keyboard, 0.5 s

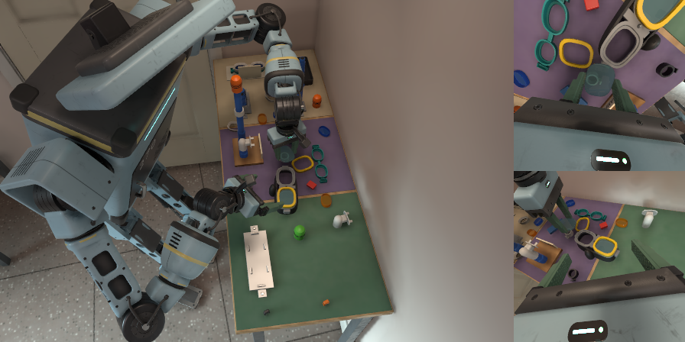R -8 978 594, 64 57 51, 63 0 -78, 110. L 59 1042 779, 1 100 0, -92 0 -40, 49. Base. Camera 1122, -3 83 56, 100 3 0

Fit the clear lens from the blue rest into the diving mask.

L> a2 f15 s55 e21 x3
